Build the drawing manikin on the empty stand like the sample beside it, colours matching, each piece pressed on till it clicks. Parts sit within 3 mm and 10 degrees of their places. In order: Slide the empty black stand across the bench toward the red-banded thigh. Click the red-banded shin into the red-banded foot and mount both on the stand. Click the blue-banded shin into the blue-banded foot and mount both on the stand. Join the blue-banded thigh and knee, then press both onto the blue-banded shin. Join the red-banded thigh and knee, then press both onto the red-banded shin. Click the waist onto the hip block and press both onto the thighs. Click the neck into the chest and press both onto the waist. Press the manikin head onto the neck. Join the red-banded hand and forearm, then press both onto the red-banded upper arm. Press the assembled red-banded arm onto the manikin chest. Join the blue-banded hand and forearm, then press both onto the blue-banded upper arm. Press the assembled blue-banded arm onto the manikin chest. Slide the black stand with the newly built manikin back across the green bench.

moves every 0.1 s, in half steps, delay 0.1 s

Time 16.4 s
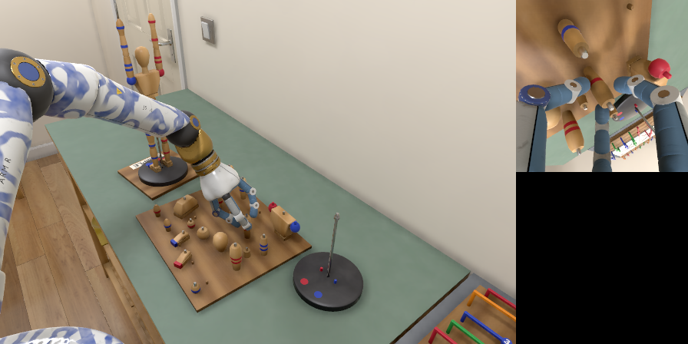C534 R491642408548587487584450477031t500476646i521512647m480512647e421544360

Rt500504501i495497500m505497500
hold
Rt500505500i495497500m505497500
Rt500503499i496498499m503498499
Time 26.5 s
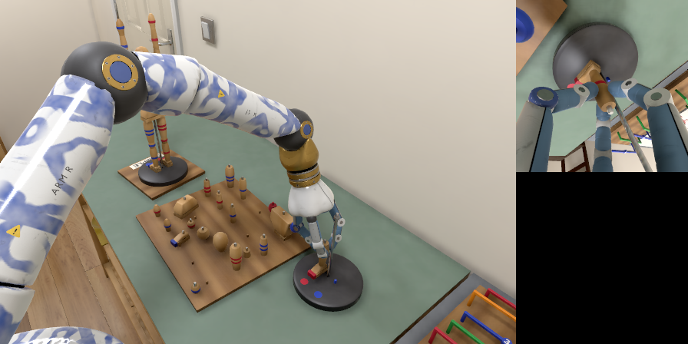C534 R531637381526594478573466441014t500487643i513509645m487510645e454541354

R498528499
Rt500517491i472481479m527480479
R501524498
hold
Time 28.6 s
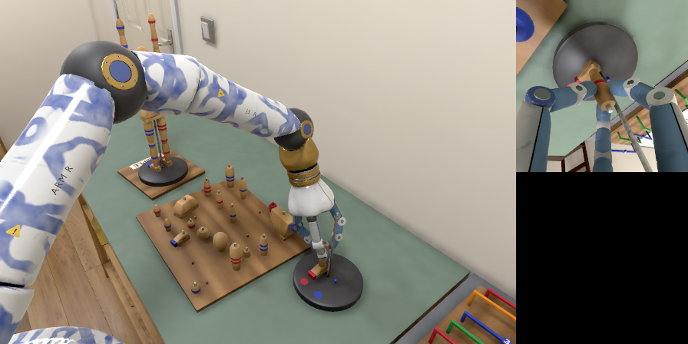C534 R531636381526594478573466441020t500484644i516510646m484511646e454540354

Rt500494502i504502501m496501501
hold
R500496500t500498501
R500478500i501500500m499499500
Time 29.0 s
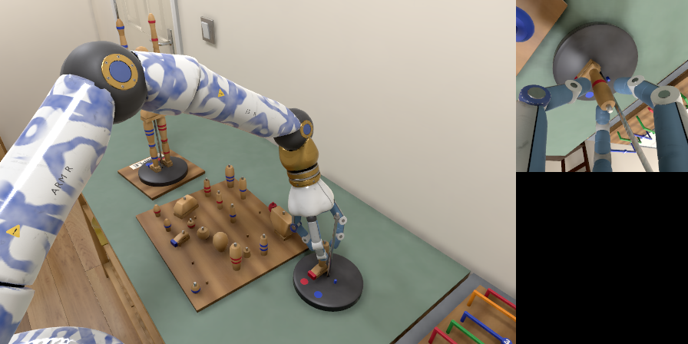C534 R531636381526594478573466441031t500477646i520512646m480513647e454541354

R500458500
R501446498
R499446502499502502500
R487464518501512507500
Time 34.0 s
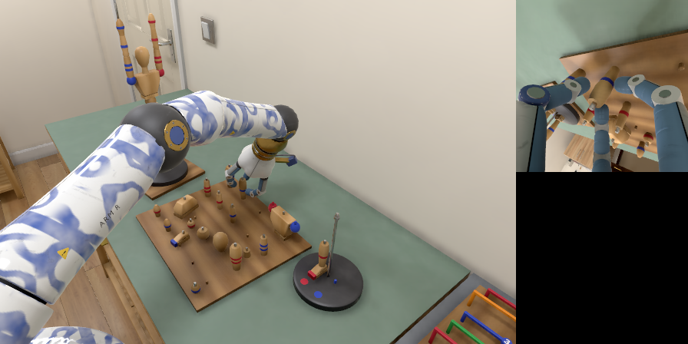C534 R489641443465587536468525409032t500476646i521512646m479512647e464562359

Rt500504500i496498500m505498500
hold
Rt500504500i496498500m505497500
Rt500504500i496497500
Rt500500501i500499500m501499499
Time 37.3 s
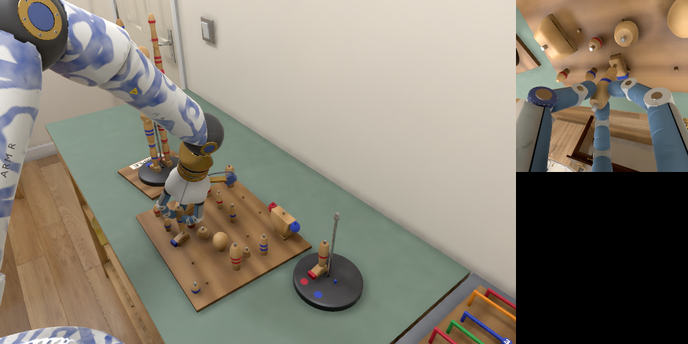C534 R455634405468592525482520404015t500484645i513508645m487507645e441521342

hold
R500506500
R500506500
R500506500
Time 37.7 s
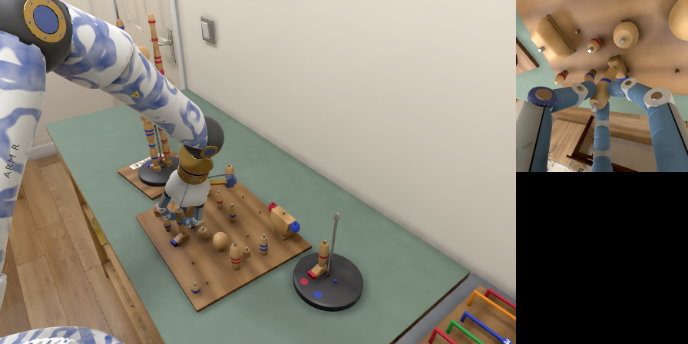C534 R455636406468591525482520404015t500484645i513508645m487507645e441522343

R500508500
R500510500
hold
R500508500
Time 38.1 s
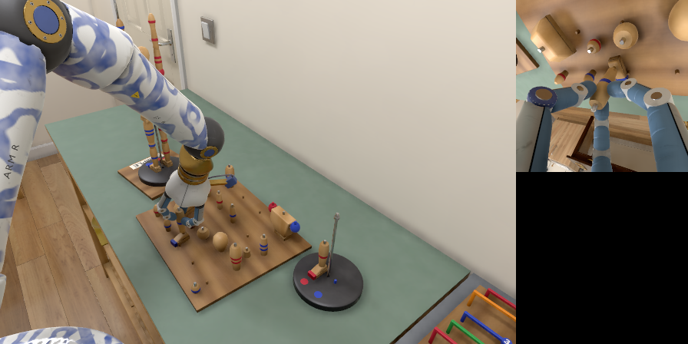C534 R455636405468591525482520404015t500484645i513508645m487507645e441522343

Rt500522487i475485481
hold
R500500500
R500492500
R500484500
R500480500
R500486500
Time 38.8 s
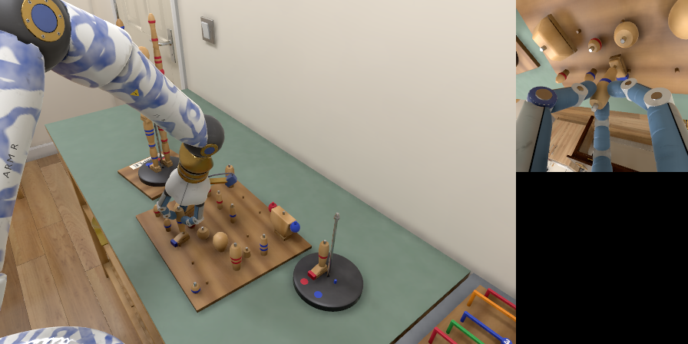C534 R455634405468591525482520404015t500484645i513508645m487507645e441521342

R500494500
hold
hold
R500504500
R500510500
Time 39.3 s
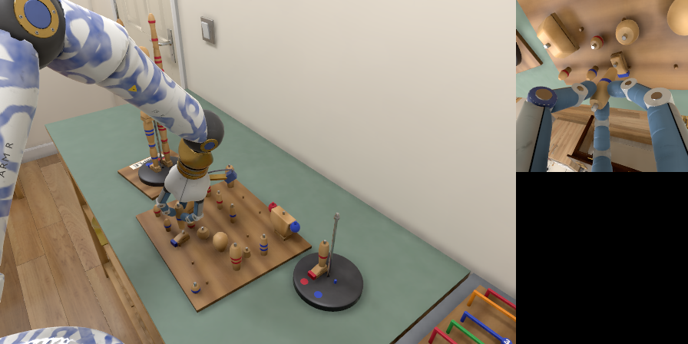C534 R455633405468591525482520404015t500484645i513508645m487507645e440520342

R500514500e497508510
R500514500
R500512500
R500508500
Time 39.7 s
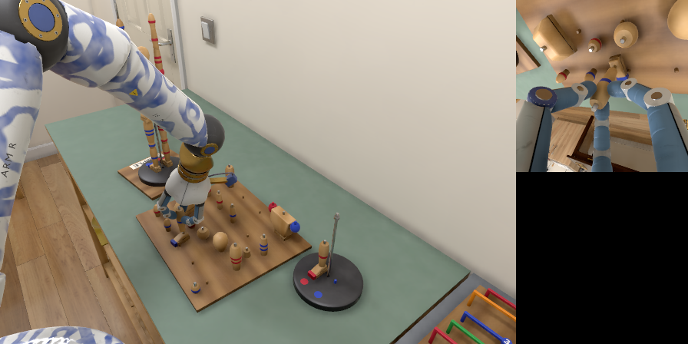C534 R455635405468591525482520404015t500484645i513508645m487507645e440522343

R500506500
R500506500
hold
hold
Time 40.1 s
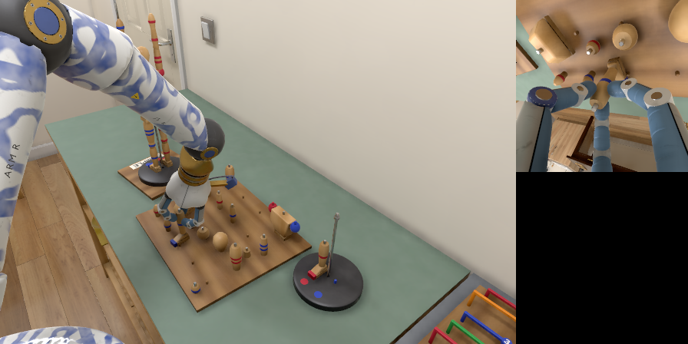C534 R455637406468591525482520404015t500484645i513508645m487507645e441522344

hold
R501510498
R499522497
R500524500
R500528500t500521488i474485481m528485479
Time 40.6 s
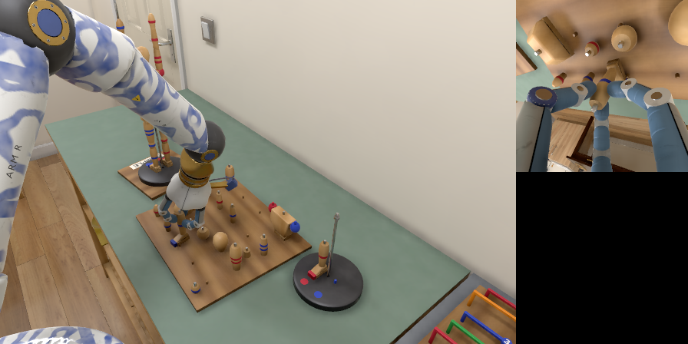C534 R455638405468591525482520404014t500484645i513508644m487507645e441523344

hold
R497522501
R496506503
R497490501
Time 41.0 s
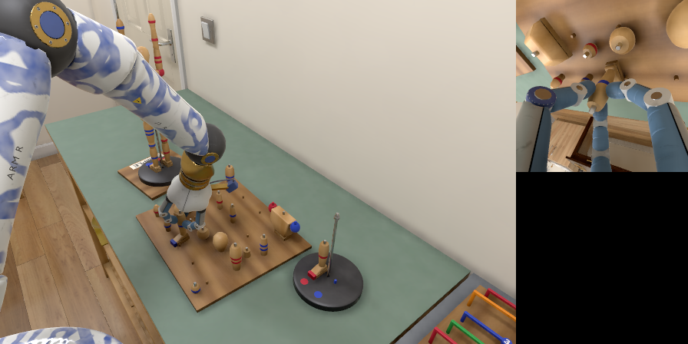C534 R456639405468591525482521404014t500483645i512507643m486506645e442523345

R499482502
R500476500
R500480500
R500488500
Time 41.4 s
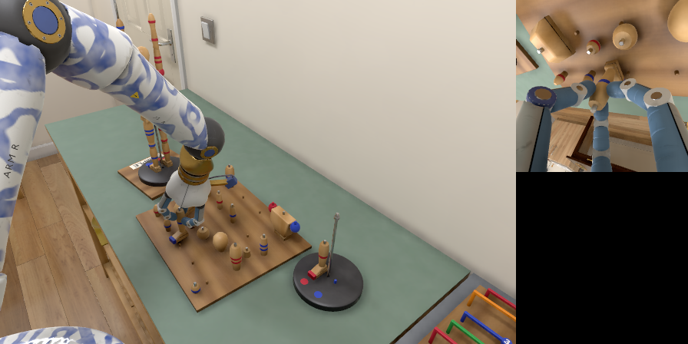C534 R455636405468591525482520404014t500484645i512507644m487506645e440522343

R500494500
hold
hold
hold
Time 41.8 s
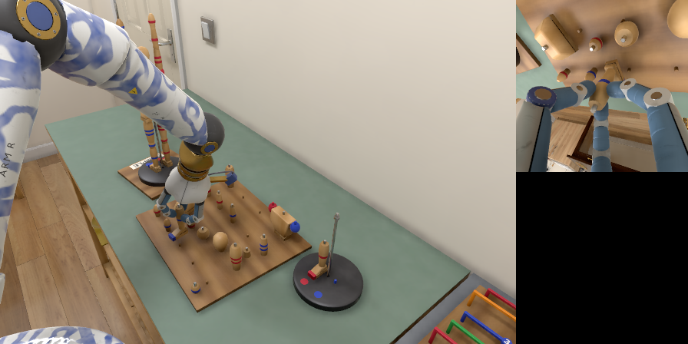C534 R455634405468591525482520404014t500484645i512507644m487506645e440521342

R513498482
R529498463i474485481m528484480
R549496442500502500500
R563496426498504499500
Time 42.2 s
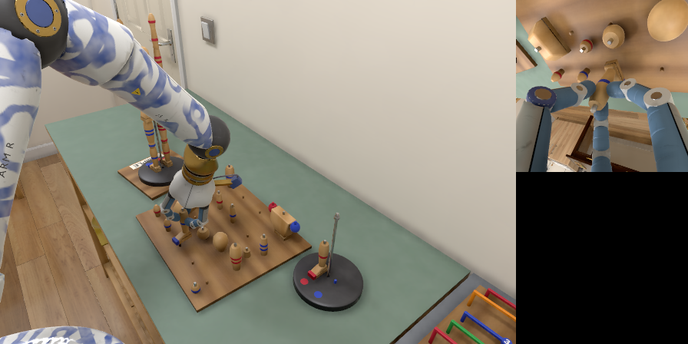C534 R458634402468591525482520404014t500484645i512507644m487506645e442520341

R569496418498504499500
R568498415498504499500
R571498419498504499500
R575496423498504499500
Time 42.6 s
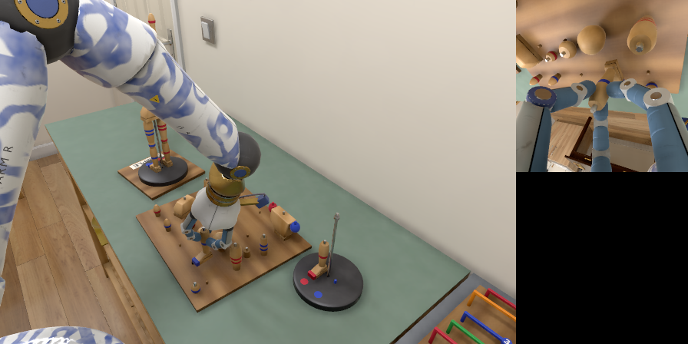C534 R472633386469592525479520404014t500483645i512507644m486506645e448516335

R584496434498504499500e536506491
R592496445498504499500
R597496456498504499500
R602496461498506499500
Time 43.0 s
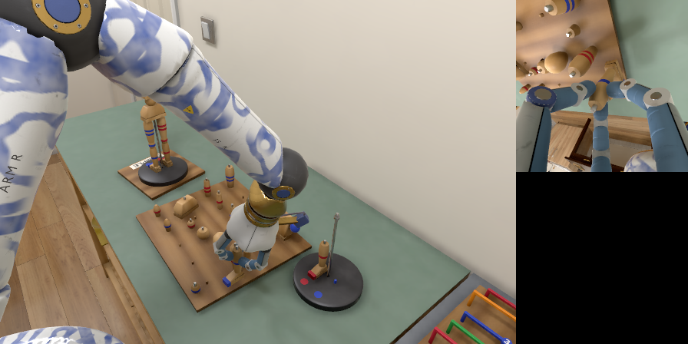C534 R492632371471592526476519405014t500483645i512507644m486506645e456517332

R603496463496506498500
R602496465
R601496467498504499500
R599494471498506499500
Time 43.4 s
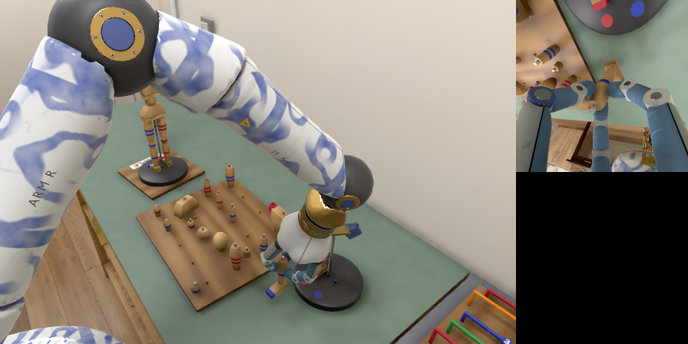C534 R513631363472593525473518405014t500483645i512507644m486506645e467523332

R590494484
R577496502499504497500
R564496525
R549494542501502498500
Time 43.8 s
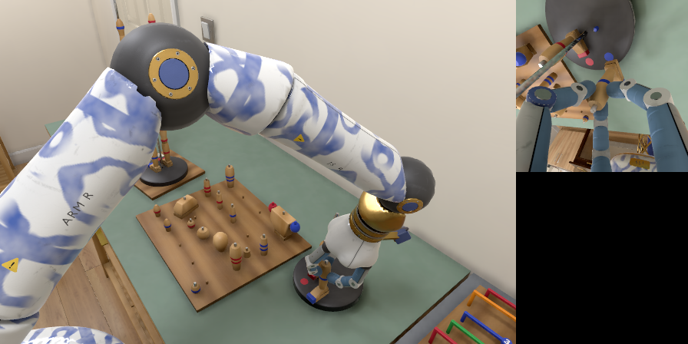C534 R531630362473593525470517406014t500483645i512507644m486506645e478531331

R534494548501502498500
R522496546
R510498529501502498500i474485480m528484479
hold
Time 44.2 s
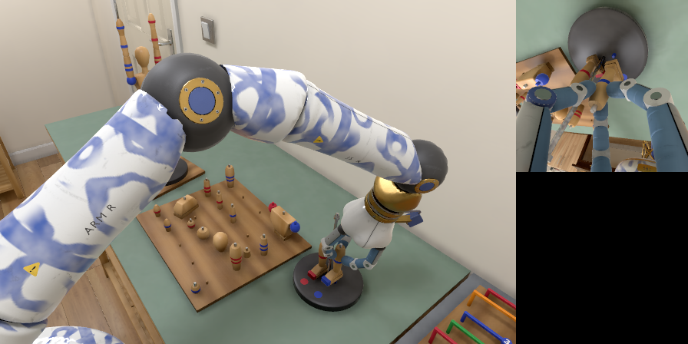C534 R538629370474593525470517406014t500483645i512507644m486506645e483538334

R499498502
hold
hold
hold
R501508498
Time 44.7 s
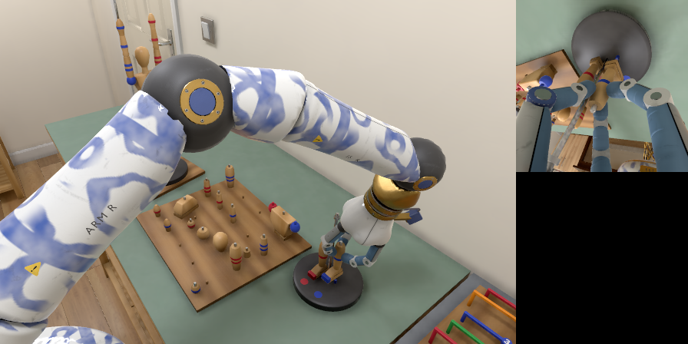C534 R538629372474593526469517406014t500483645i512507644m486506645e483539334

R503518499
R503520499
R502518501
R500510500
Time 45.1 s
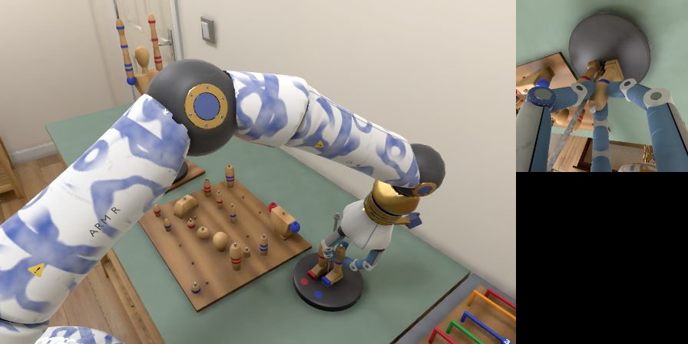C534 R538632371474593526469517406014t500483645i512507644m486506645e483540335

hold
hold
R500500500
R500504500
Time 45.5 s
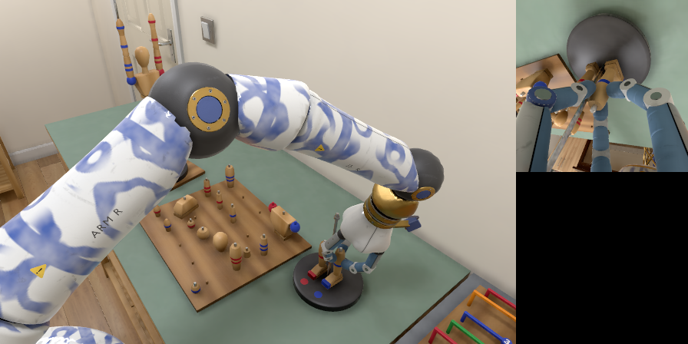C534 R538633371474593526469517406014t500483645i512507644m486506645e484541335

R500506500
R500506500
R500506500
R500506500
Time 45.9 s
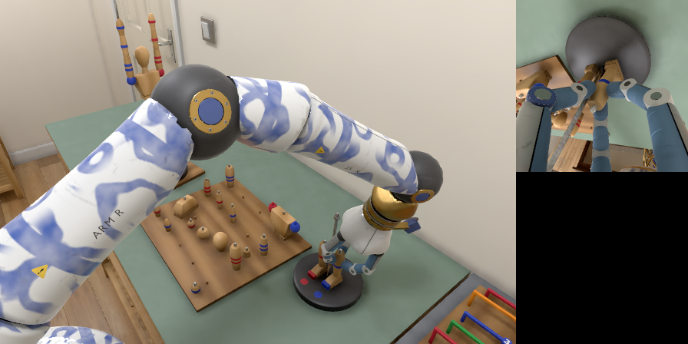C534 R538635372474593526469517406014t500483645i512507644m486506645e484541335

hold
hold
hold
R498510499
R498522499
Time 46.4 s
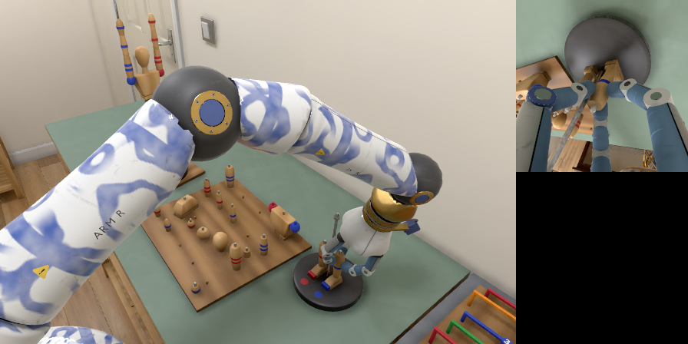C534 R538635372474593526469517406014t500483645i512507644m486506645e484542335

R500524500
R499526502
R499526502i476485482m529486479
hold
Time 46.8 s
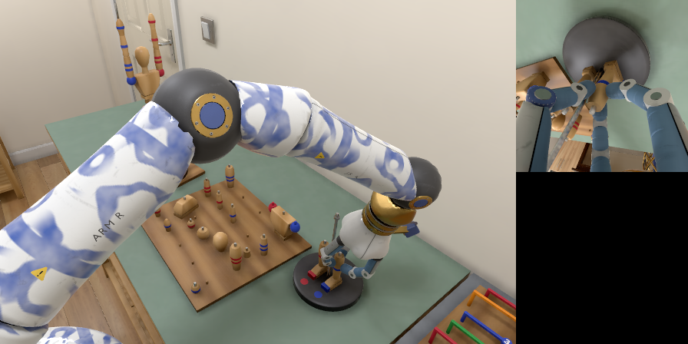C534 R538637371475593526469518407014t500483645i511507643m485505645e485543335

hold
R498512504
R499500502
R501496503
R499494502
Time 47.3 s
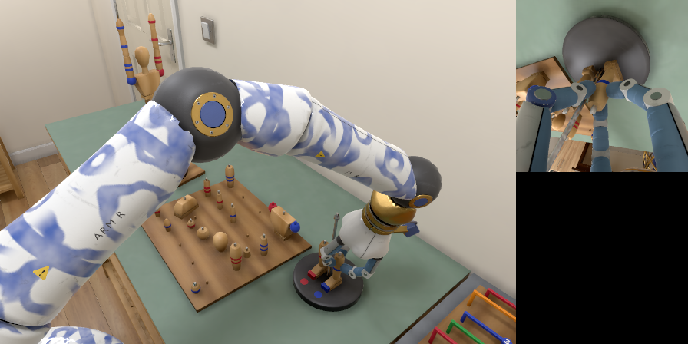C534 R538636371474593526469517406014t500483645i512507644m486506645e484542335

R499494502
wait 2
Rt500511495i486492492m515492492
Rt500499500i499500500m500499500
Ri501500500m499500500
Rt500499500i501500500m499500500
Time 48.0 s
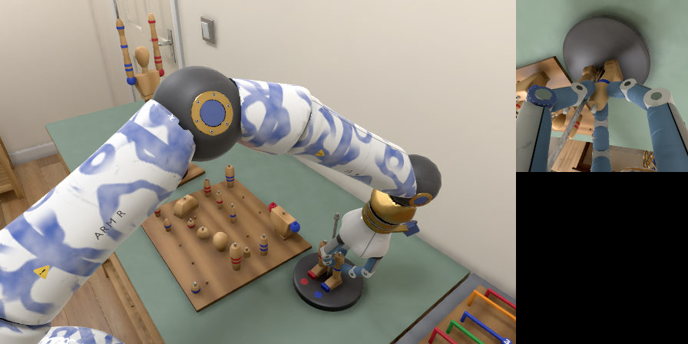C534 R538636371474593525469517406016t500483646i512508645m486507646e484542335

Rt500498499i501500499m499500499
Rt500497500i501500499m498501499
Rt500494500i506503500m494504500
Rt500495501i508504501m494505501
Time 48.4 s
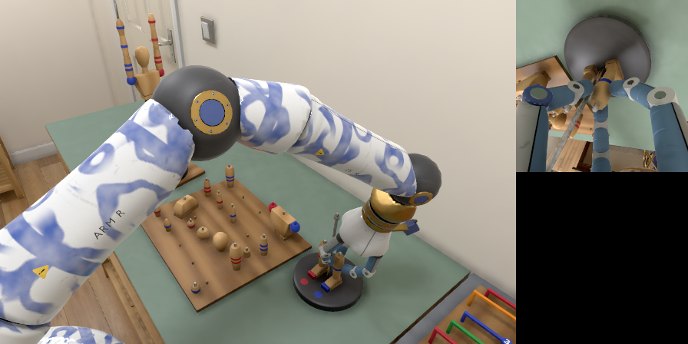C534 R538636372474593526469517406022t500480645i515509645m483508645e484542335

Rt500496501
Rt500498501i504502501
R501488498t500498501e496500505
R500466500i500500501
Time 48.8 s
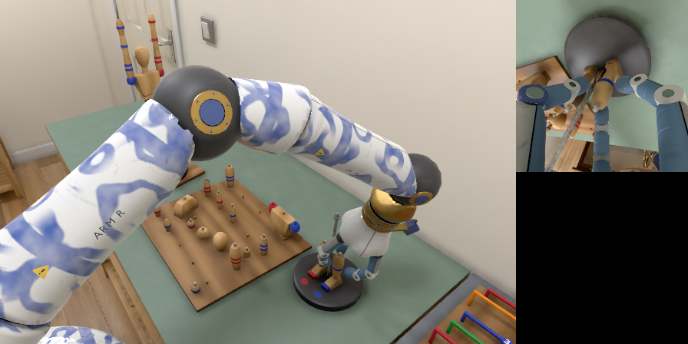C534 R538636372474593526469517407035t500475646i522513646m478512646e484542335

R499450502
R500444500
R500456500500494500500
R499472506500482500500
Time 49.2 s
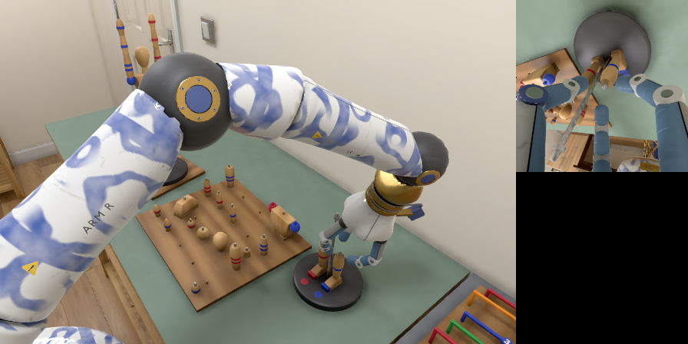C534 R538626372475593526469517406036t500474647i522513647m478512646e482538334

R497486512499472502500
R494494517499466502500
R492496521500464500500
R490498524500464500500
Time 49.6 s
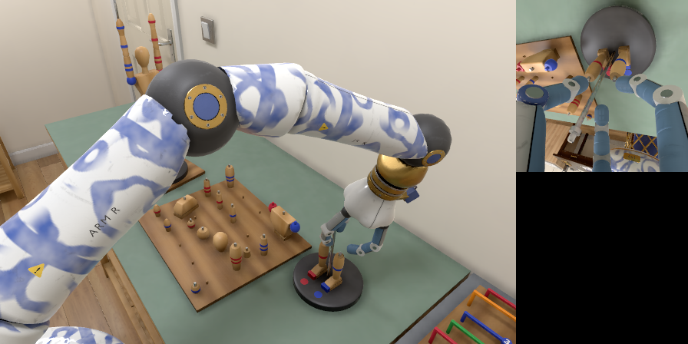C534 R538623373470593521486517402036t500474647i522513647m478512646e483540335

R488498525500464500500
R485500526502462501500
R483500525502462501500
R481500524500462500500
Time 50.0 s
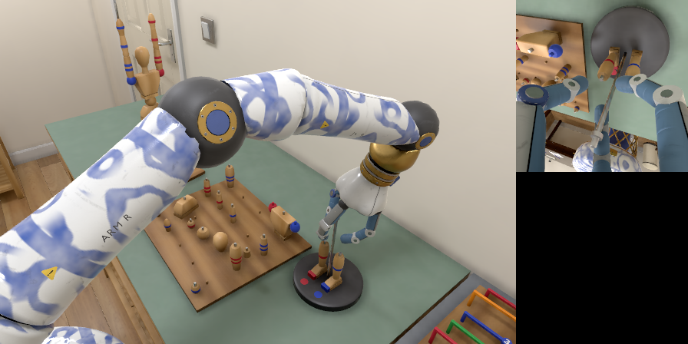C534 R535622378466593512512517402036t500474647i522513647m478512646e485545337

R481500524500462500500
R480502522500462500500
R481502520500464500500
R480502517499464502500
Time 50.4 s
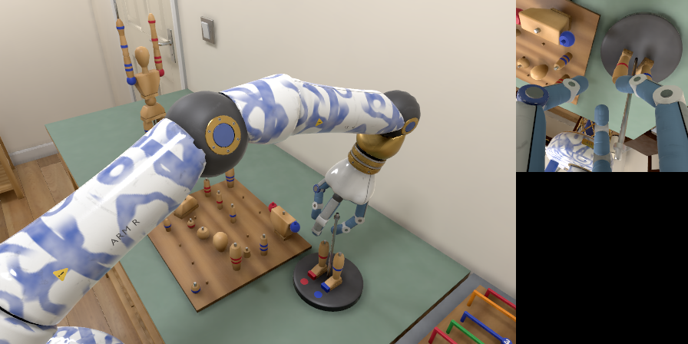C534 R531623383464593502539517409036t500474647i522513647m478512646e485551340

R480500517499462502500
R480502517500462500500
R479502516500462500500
R480502514500462500500
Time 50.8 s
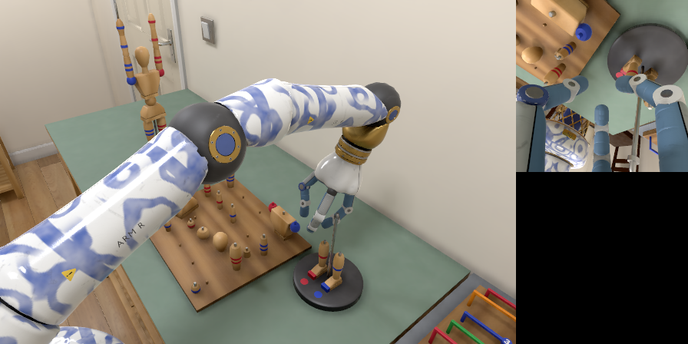C534 R527623386465593492562517423036t500474647i522513647m478512646e484555343

R481502515500462500500
R480502513500462500500
R480502513500462500500
R480502514500462500500
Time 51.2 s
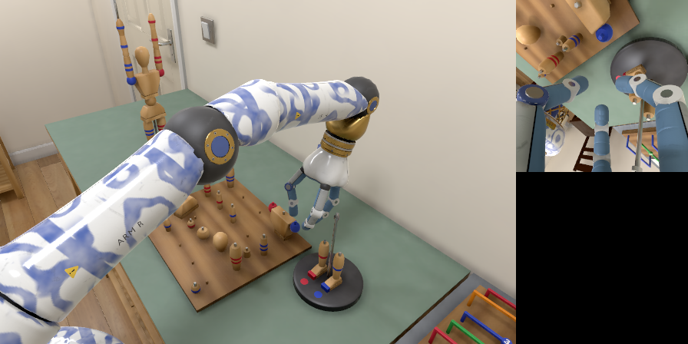C534 R523623389468593483580517443036t500474647i522513647m478512646e482558346

R482502514500462500500
R481500515499462502500
R482500514499462502500
R482502514500462500500
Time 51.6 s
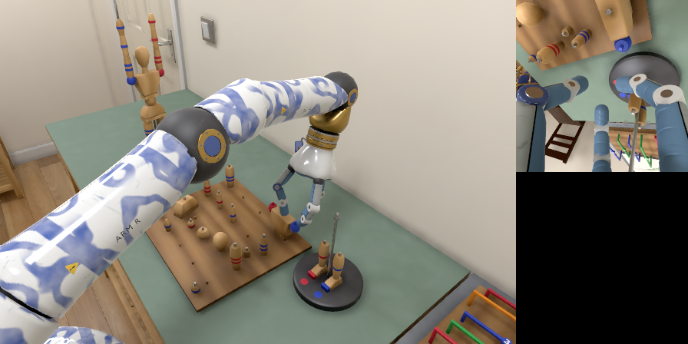C534 R519624392475593474594517471036t500474647i522513647m478512646e479560350

R482502514502462501500
R482500514500462500500
R484500514500462500500
R483500516500462500500
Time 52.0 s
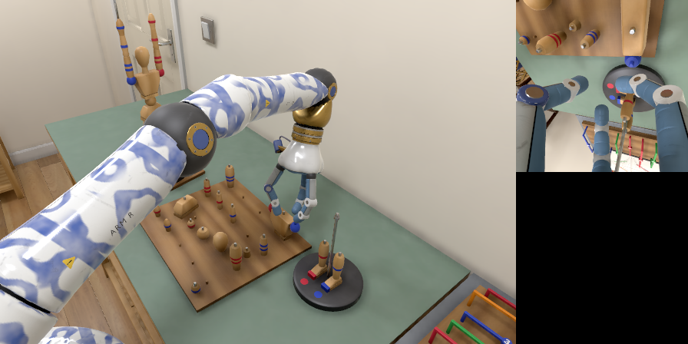C534 R515624395483593468598517498036t500474647i522513647m478512646e474559353

R485500517500462500500
R485500517500462500500
R485500517500462500500
R485500517500462500500
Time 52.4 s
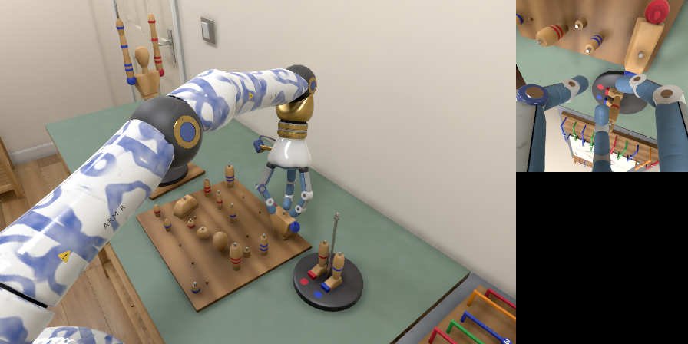C534 R512625398492593465595517525036t500474647i522513647m478512646e469558355

R486500515500462500500
R487500518502462501500
R487500518500462500500
R487500518500462500500
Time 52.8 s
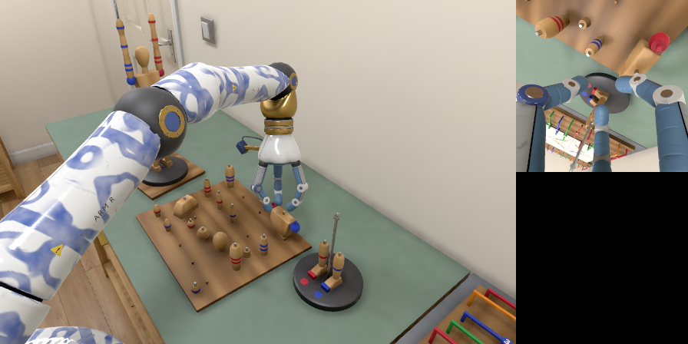C534 R510625402502594465585517550036t500474647i522513647m478512646e464556357

R489500519500462500500
R489498519500462500500e471488508
R489498519500462500500
R488500521500462500500
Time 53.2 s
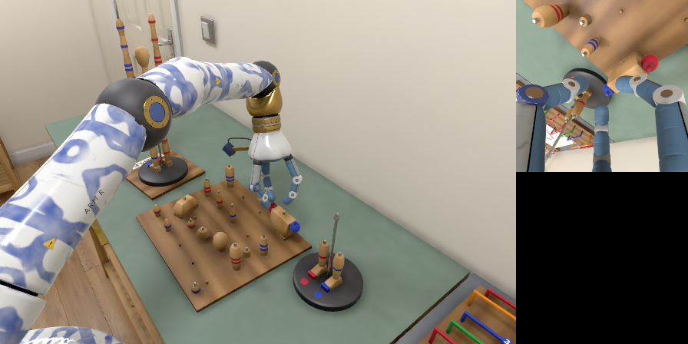C534 R507625406512593466567518572036t500474647i522513647m478512646e459553359

R488500521500462500500
R489500519502464501500
R489498519502462501500
R490500520500462500500
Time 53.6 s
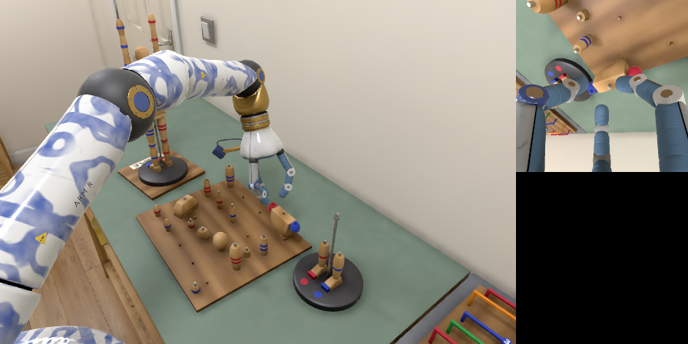C534 R505625410520594471546517587036t500474647i522513647m478512646e454550359

R489500522500462500500
R489500522500462500500
R488498521500462500500
R490500520500462500500
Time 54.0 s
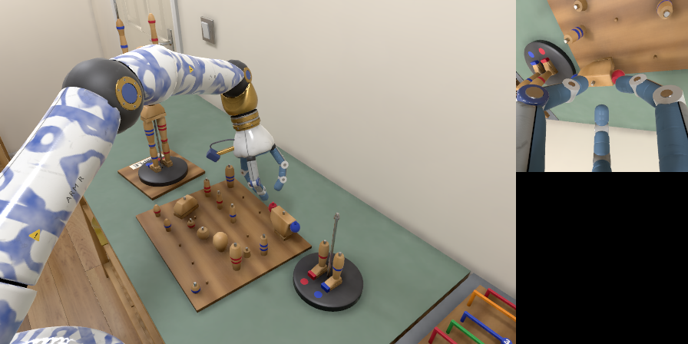C534 R503625415527594478520517597036t500474647i522513647m478512646e451547359

R490500520500462500500
R489500519500462500500
R488498521502462501500
R490500520502462501500
